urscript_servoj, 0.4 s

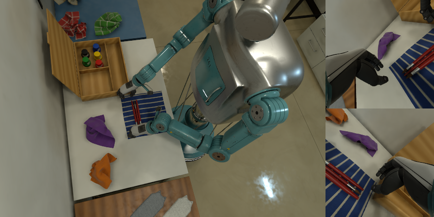R joints 15 16 -40 87 -5 -58 44, 455 -131 73, 0 0 -100, 100 1 0, 30, tips 15 24 124, 21 69 125, 4 69 125. L joints 14 14 -41 92 -6 -64 43, 439 100 91, -1 0 -100, -100 5 1, 30, tips 15 -24 125, 21 -69 125, 4 -69 126. Torso joints 451. Base. Camera 531 404 1275, -20 -33 -92, -96 23 12
servoj([0.2647, 0.2739, -0.6926, 1.5133, -0.0847, -1.0157, 0.7698]) # right
rq_move(176) # right
set_thumb([0.015, 0.024, 0.124]) # right
set_index([0.021, 0.069, 0.125]) # right
set_middle([0.004, 0.069, 0.125]) # right
servoj([0.2482, 0.2377, -0.7155, 1.6016, -0.1046, -1.1087, 0.7474]) # left
rq_move(175) # left
set_thumb([0.015, -0.024, 0.125]) # left
set_index([0.021, -0.069, 0.125]) # left
set_middle([0.004, -0.069, 0.126]) # left
set_torso([0.451])
set_base([0.000, 0.000, 0.0000])

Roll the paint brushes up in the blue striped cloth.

servoj([0.2759, 0.2577, -0.6906, 1.3968, -0.0948, -0.9169, 0.7760]) # right
set_thumb([0.015, 0.025, 0.124]) # right
servoj([0.3062, 0.1195, -0.7224, 1.3253, -0.1974, -0.9663, 0.8197]) # left
rq_move(174) # left
set_thumb([0.015, -0.024, 0.124]) # left
